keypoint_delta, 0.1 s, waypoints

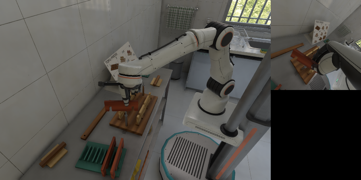R -47 564 608, 0 100 0, -4 0 100, 6, tips 22 53 176, 34 80 178, 10 80 178, -14 61 80, -31 59 72. Base. Camera 799, 0 63 78, 100 0 0

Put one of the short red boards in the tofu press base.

R515490520499500507506500496t503533486i497484494m498483491r500500500l501500500 B500500500
